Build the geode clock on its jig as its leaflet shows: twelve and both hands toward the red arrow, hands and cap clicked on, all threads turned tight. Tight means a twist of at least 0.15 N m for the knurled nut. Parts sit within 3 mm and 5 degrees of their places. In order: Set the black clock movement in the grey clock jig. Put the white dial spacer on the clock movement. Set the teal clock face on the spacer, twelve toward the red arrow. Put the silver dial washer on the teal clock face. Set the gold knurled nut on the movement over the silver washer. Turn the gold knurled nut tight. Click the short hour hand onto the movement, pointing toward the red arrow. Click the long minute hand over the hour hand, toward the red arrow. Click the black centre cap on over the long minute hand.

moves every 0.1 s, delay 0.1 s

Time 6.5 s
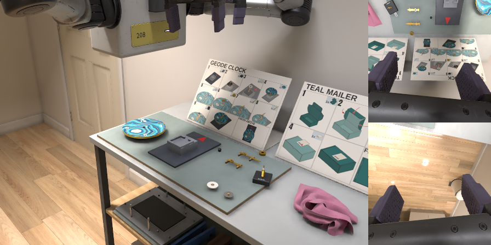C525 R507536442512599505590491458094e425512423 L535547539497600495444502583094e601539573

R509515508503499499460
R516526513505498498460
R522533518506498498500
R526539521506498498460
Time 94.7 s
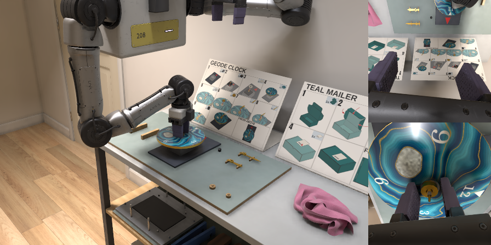C525 R498648538500600499527501596035e429627502 L535547539497600495444502583094e601539573

R500500501500446500500
R500500500500446501500
R500499499501446501500
R500499500501446500500
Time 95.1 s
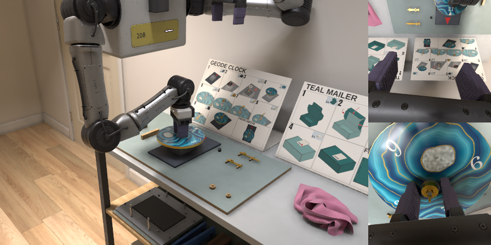C525 R498648538500600499450500587035e439623486 L535547539497600495444502583094e601539573

R500500500500446500500
R500500500500447500500
R501500500500452500500
R500498500501459501500
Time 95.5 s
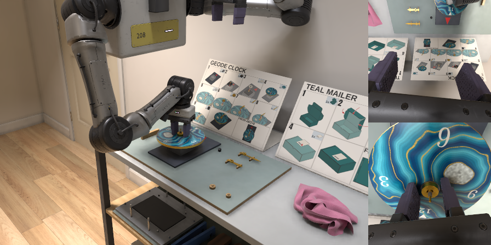C525 R498648538500600499404501528035e450615473 L535547539497600495444502583094e601539573

R500491501501476501500
R500483500500491500493e513492493
R500477500499497500500e517490493
R503475498497496500500e520489495
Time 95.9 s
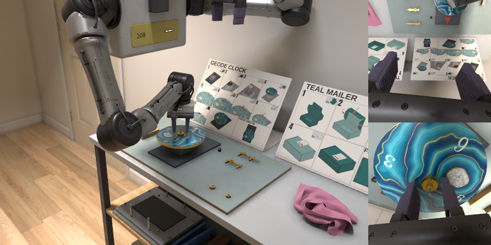C525 R498642538500600499400500505035e457611469 L535547539497600495444502583094e601539573

R509482495495493500500e522488497
R515491492493489500500
R520498488491486500500
R523502487490485499500
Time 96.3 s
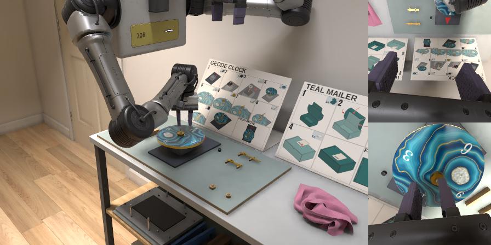C525 R503637535501599490401500490028e467605468 L535547539497600495444502583094e601539573

R524505487490485498500
R524505488490484497500
R523505488490484497500
R523505488491485497500
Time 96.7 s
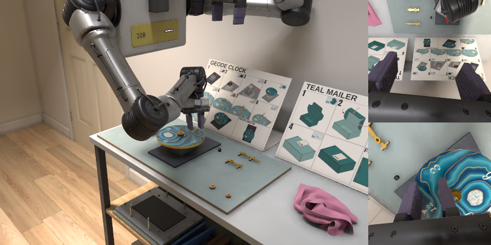C525 R514639529508597476406500467028e476598466 L535547539497600495444502583094e601539573

R524505488491485496500
R524505489491484495500
R524505489491484495500
R523505489492485494500
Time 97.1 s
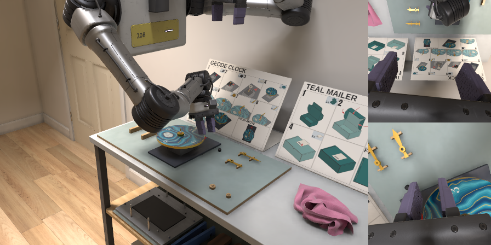C525 R524641524521592466416500446028e483591465 L535547539497600495444502583094e601539573

R524505489492485494500
R524505489492484494500
R524506489493484493500
R523507490494484492500
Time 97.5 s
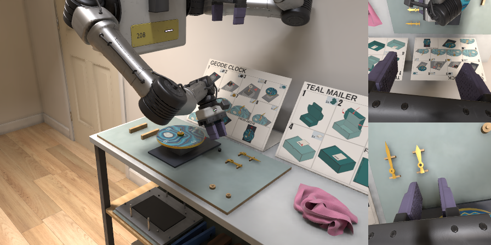C525 R534644520538585463430500428028e487585463 L536547539497600495444502583094e601539573

R522509491494485492500
R522511492494485492500
R520513492494484492500
R516515494495485492500
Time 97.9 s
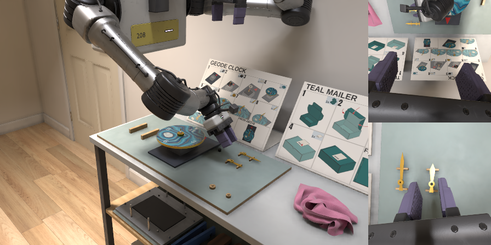C525 R544648516555576466448500414028e489581462 L535547539497600495444502583094e601539573

R510514496497488493500
R505510499498492495500
R502505500499496497500
R501503500
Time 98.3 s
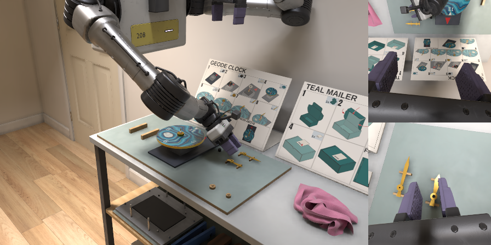C525 R547653515565571471460500408028e488582462 L535547539497600495444502583094e601539573

hold
hold
hold
R499507499
R499515499
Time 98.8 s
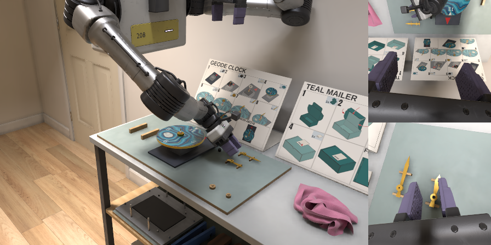C525 R547653515565570472460500408028e488582462 L535547539497600495444502583094e601539573

R499518499
R500516500
R500509500
R500503500
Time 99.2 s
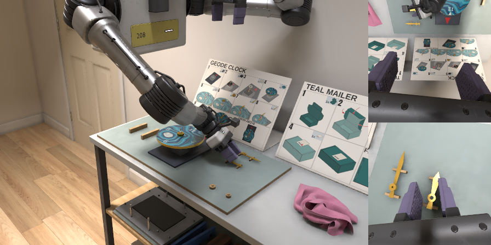C525 R546660515565570472460500408028e487586464 L535547539497600495444502583094e601539573

hold
R500500499500500500494
hold
hold
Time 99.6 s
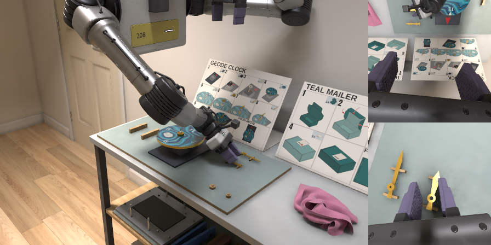C525 R546660515565570472460500408028e487586464 L535547539497600495444502583094e601539573

hold
R500500500500500500494
hold
R500500500500500500494
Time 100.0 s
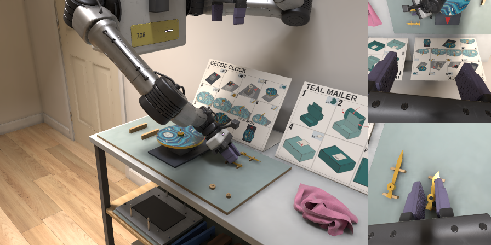C525 R546660515565570472460500408017e487586464 L535547539497600495444502583094e601539573

hold
R500500500500500500496
hold
R500500500500500500496
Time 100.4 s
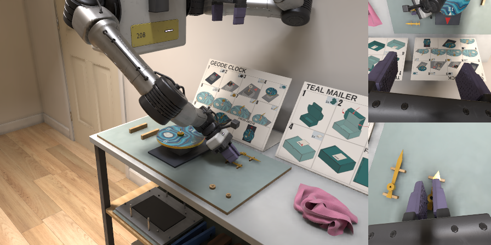C525 R546660515565570472460500408012e487586464 L535547539497600495444502583094e601539573

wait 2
R500492501500497500500
R499484501500493500500
R498478502500488500500
R497475504500483500500
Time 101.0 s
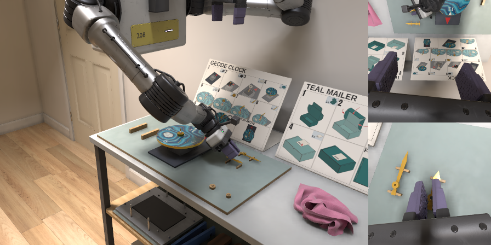C525 R546655515568570478469500405012e487581460 L535547539497600495444502583094e601539573

R494474505500481500500
R491475506500481500500
R487478508500480501500e493481481
R484480510500480500500e489486481
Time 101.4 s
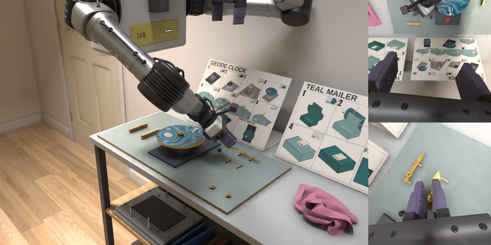C525 R542644518571571498497500400012e487570452 L536547539497600495444502583094e601539573

R481483511501480500500
R479486511500480500500
R477489511500481500500e493486488
R475491512500481500500e486495487
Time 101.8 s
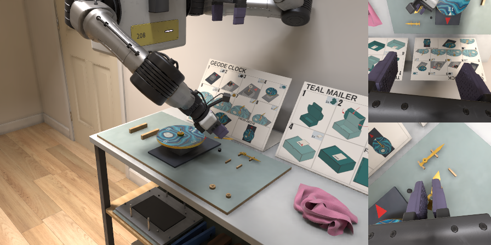C525 R533638523568571518526500403012e484564446 L536547539497600495444502583094e601539573

R474493512500480500500e487496489
R474495513501480500500e493491491
R474496512501480500500
R474497512500481500500
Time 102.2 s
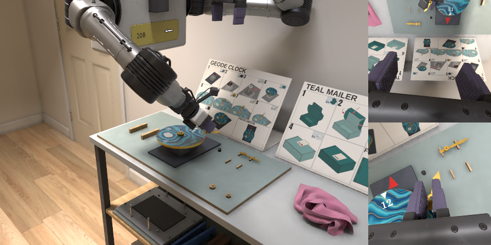C525 R522635528560570538553500415012e480561442 L535547539497600495444502583094e601539573

R473498512500481500500
R473498513500480500500
R473498512500480500500
R473498511500480501500
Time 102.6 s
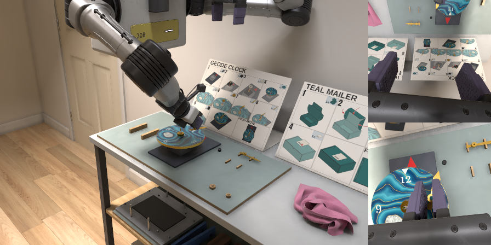C525 R511634533548570553575500433012e481556441 L535547539497600495444502583094e601539573

R473499512500480501500
R475501511500482500500
R482505508500486500500
R489507504500490500500
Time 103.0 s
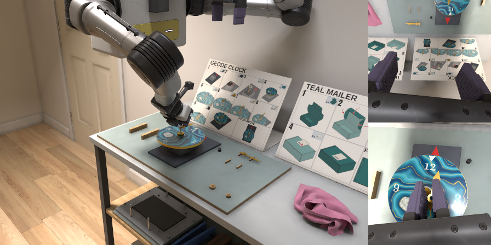C525 R500635537532571563589500455012e484553443 L535547539497600495444502583094e601539573

R496505502500494500500
hold
R499500500
hold
R500500500
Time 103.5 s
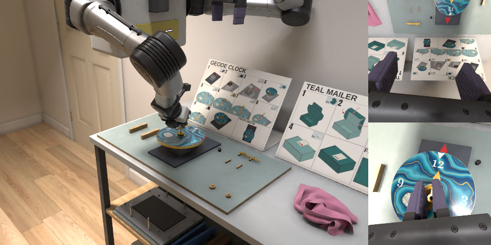C525 R499636538529571565591500460012e485553444 L535547539497600495444502583094e601539573

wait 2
R500500503
R500500505
R501501506
R501501506
